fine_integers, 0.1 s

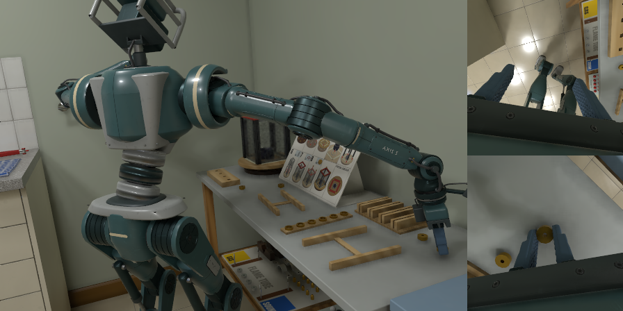R 72 -804 774, 3 -21 -98, -99 -13 -1, 23. L 359 265 1080, 0 0 -100, 30 -95 0, 91. Base. Camera -930 -754 1251, 87 43 -23, 42 -90 -8
7247,-80436,77398,22521,-19791,2463,2337,35918,26518,108035,-31010,-4795,-41,9065,0,0,0

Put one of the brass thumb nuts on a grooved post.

7313,-80222,81397,22515,-19780,2458,168,35900,26565,108030,-31017,-4795,-43,9065,-3,-1,0
